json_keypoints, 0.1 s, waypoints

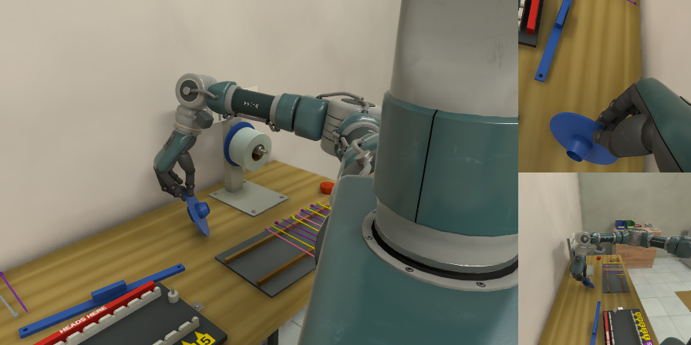R 464 -529 115, -23 -18 -96, 79 55 -29, 0, tips 15 40 125, 19 54 126, 4 53 125, -12 51 121, -27 49 109. Base. Camera 94 192 511, 25 -88 -40, -96 -27 0
{"arm": {"points": [492.1, -508.0, 229.5, 456.1, -534.5, 117.7, 471.8, -523.6, 111.9], "thumb": [15.4, 40.1, 124.7], "index": [19.5, 54.1, 126.5], "middle": [3.8, 52.9, 124.7], "ring": [-12.2, 50.7, 121.0], "little": [-27.2, 49.4, 109.3]}, "base": [0.0, 0.0, 0.000]}

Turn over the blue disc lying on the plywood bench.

{"arm": {"points": [472.4, -522.7, 242.3, 451.3, -537.8, 124.7, 468.4, -526.1, 122.0], "thumb": [17.1, 63.6, 114.1], "index": [19.5, 38.3, 120.3], "middle": [4.1, 49.4, 123.2], "ring": [-12.6, 48.9, 120.1], "little": [-27.1, 49.4, 109.3]}, "base": [0.5, 0.2, 0.001]}
